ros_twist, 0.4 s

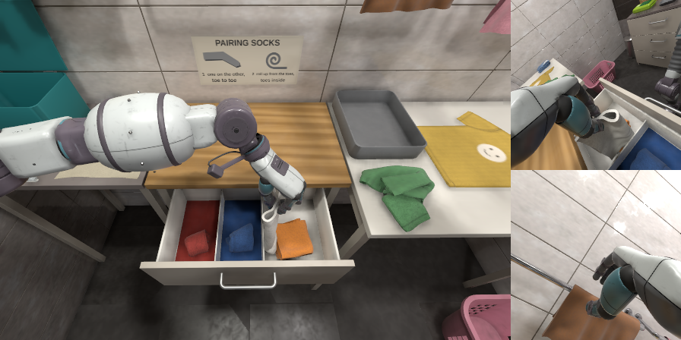R 859 -324 1342, 76 1 -65, 65 0 76, 52, tips 21 22 153, 30 94 155, 6 94 155. L 493 -60 884, 0 0 -100, 35 94 0, 0, tips 25 -43 154, 29 -65 155, 6 -62 154. Base. Head 0 52. Camera 205 0 1403, 61 0 -79, 0 -100 0

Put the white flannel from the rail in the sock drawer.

right_twist: {linear: {x: 0.000, y: 0.000, z: 0.000}, angular: {x: 0.00, y: 0.00, z: 0.00}}
right_gripper: {position: 0.052}
right_thumb: {thumb_x: 0.000, thumb_y: 0.000, thumb_z: 0.000}
right_index: {index_x: 0.000, index_y: 0.000, index_z: 0.000}
right_middle: {middle_x: 0.000, middle_y: 0.000, middle_z: 0.000}
left_twist: {linear: {x: 0.002, y: -0.047, z: -0.001}, angular: {x: 0.00, y: -0.01, z: 0.11}}
left_gripper: {position: 0.000}
left_thumb: {thumb_x: 0.000, thumb_y: 0.000, thumb_z: 0.000}
left_index: {index_x: 0.000, index_y: 0.000, index_z: 0.000}
left_middle: {middle_x: 0.000, middle_y: 0.000, middle_z: 0.000}
cmd_vel: {linear: {x: 0.000, y: 0.000}, angular: {z: 0.000}}
head: {pan: 0.00, tilt: 0.00}
